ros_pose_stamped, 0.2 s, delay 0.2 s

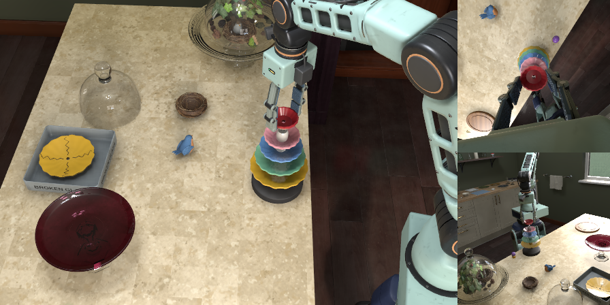R 394 -241 249, 0 0 -100, -59 -81 0, 61. Base. Camera 304 623 1143, 16 -62 -77, -97 -24 0
pose: {position: {x: 0.3939, y: -0.2408, z: 0.2493}, orientation: {x: 0.951, y: -0.310, z: 0.000, w: 0.001}}
gripper: {position: 0.0608}
base: {forward: 0.0000, left: 0.0000, turn_left: 0.000}

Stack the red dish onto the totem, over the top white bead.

pose: {position: {x: 0.3938, y: -0.2405, z: 0.2396}, orientation: {x: 0.951, y: -0.310, z: 0.000, w: 0.001}}
gripper: {position: 0.0554}
